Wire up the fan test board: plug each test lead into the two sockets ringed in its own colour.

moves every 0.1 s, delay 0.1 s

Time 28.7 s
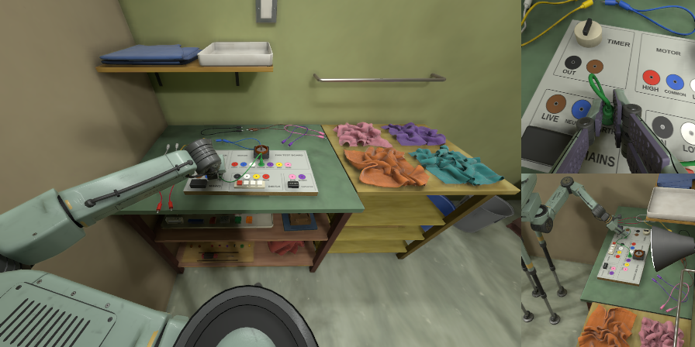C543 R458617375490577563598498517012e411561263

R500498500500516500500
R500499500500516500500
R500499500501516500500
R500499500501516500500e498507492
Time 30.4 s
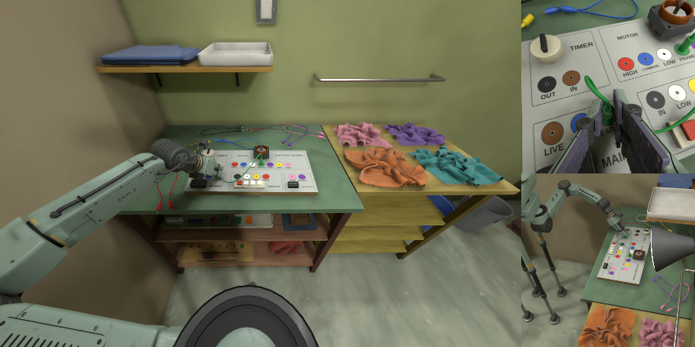C543 R458617376522577560595498468017e409569255

hold
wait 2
R500499500
R500497500
R500495500
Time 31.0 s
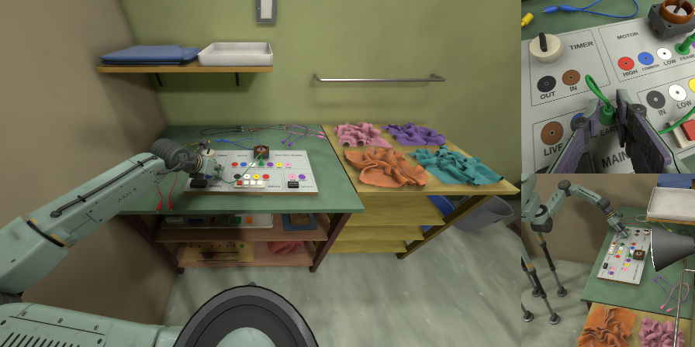C543 R458616376522577560595497469020e409569255

R500496499
R500497499
hold
hold
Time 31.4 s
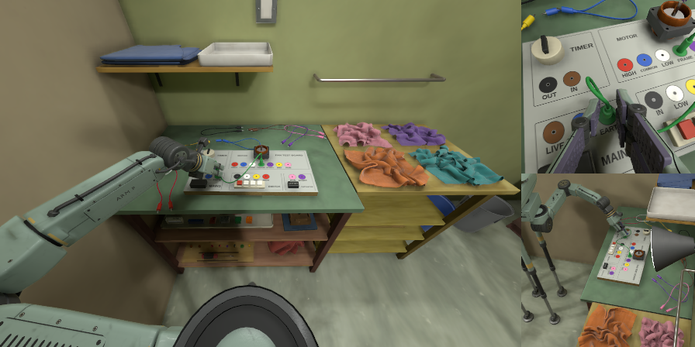C543 R458615375522577560595497469020e409569255

hold
R500500500500500500480
hold
hold
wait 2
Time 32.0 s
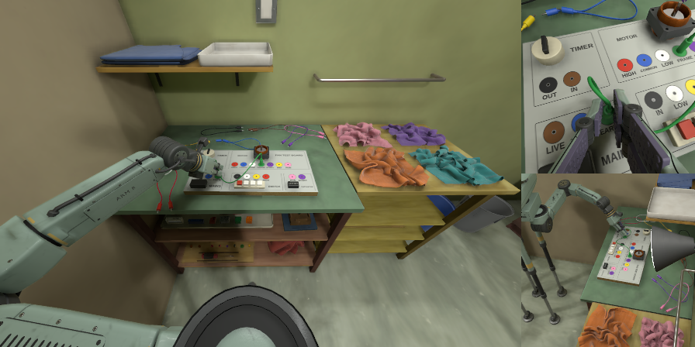C543 R458615375522577560595498469013e409569255

hold
hold
hold
hold
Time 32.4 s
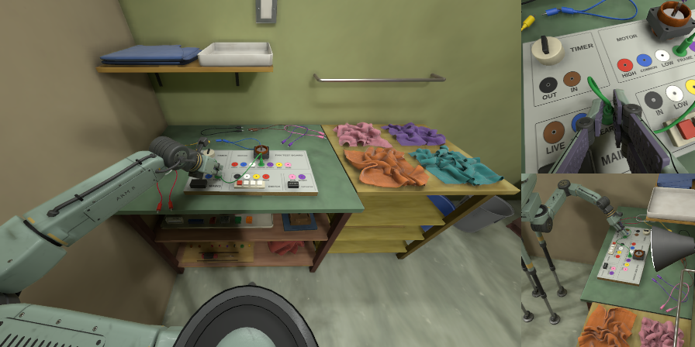C543 R458615375522577560595498469012e409569255

hold
R500501500
hold
R500503500
R500504500e500497499
R500506500e500497499
R500507500
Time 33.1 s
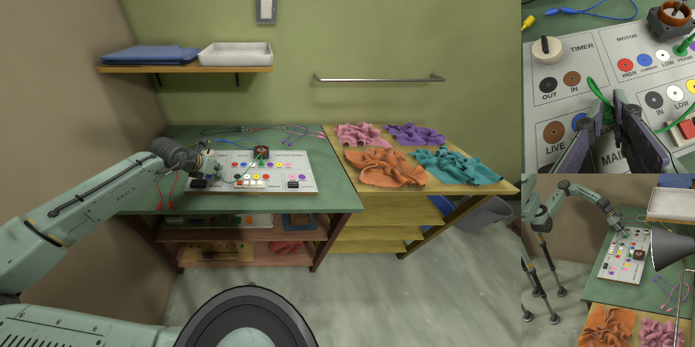C543 R458616375522577560595498469012e409568255

R500509500
R500511500
R500512500
R500513500
